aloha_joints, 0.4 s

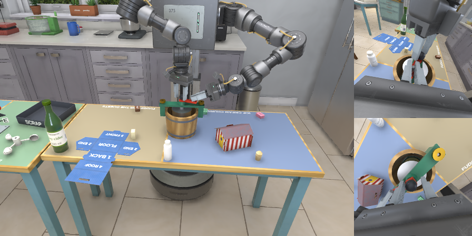R joints 102 -6 -116 98 -62 8 46, 443 20 205, 0 0 -100, -52 -85 0, 41. L joints 73 48 -116 112 5 11 -121, 455 84 206, 13 -93 -34, -99 -13 0, 8. Torso joints 851. Base. Camera 1457 124 702, -85 -10 -52, -12 99 1
[1.275, 0.841, -2.024, 1.955, 0.083, 0.195, -2.117, 0.07, 1.774, -0.110, -2.019, 1.716, -1.079, 0.138, 0.795, 0.38, 0.851, 0.000, 0.000, 0.000]

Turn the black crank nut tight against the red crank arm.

[1.274, 0.841, -2.025, 1.954, 0.084, 0.195, -2.119, 0.08, 1.846, -0.146, -2.126, 1.736, -0.945, 0.178, -0.069, 0.38, 0.852, 0.000, 0.000, 0.000]
